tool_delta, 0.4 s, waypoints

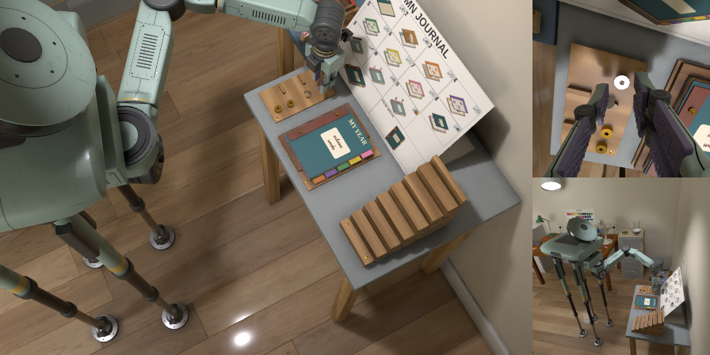R 98 1358 806, 0 100 0, 67 0 -74, 27. Base. Camera 2198, -3 93 37, 100 3 0

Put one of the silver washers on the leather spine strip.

R502499528500500500500 B500500500
